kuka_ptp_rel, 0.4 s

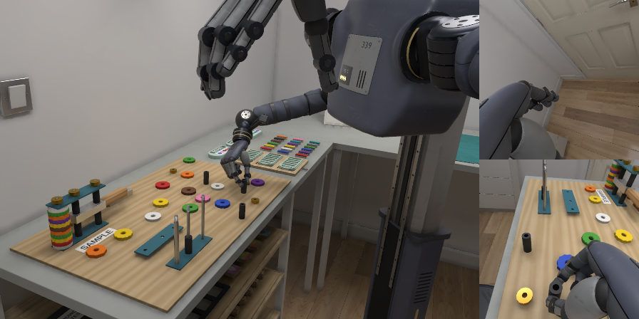R joints -43 37 24 107 93 -63 -42, 248 -341 914, -21 45 -87, 90 43 1, 4, tips 15 33 124, 16 59 125, 7 44 67, -9 40 59, -21 40 54. L joints 70 74 -30 107 79 -98 25, 480 414 1362, 0 0 -100, -100 0 0, 96, tips 15 12 123, 21 -106 124, 4 -106 125, -13 -107 122, -28 -104 102. Torso joints 870. Camera 623 767 1423, -29 -89 -35, -96 29 4

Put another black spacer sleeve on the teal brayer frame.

R: PTP_REL {A1 6.85, A2 2.78, A3 -6.99, A4 9.04, A5 -8.57, A6 2.54, A7 17.35}
R: GRIP(0.0)
R: SET_middle({middle_x 0.1, middle_y 0.7, middle_z -3.8})
R: SET_ring({ring_x 0.0, ring_y 0.9, ring_z -1.4})
R: SET_little({little_x -0.4, little_y 1.2, little_z -2.3})
L: PTP_REL {A1 0.03, A2 0.00, A3 0.01, A4 0.06, A5 0.01, A6 -0.04, A7 0.05}
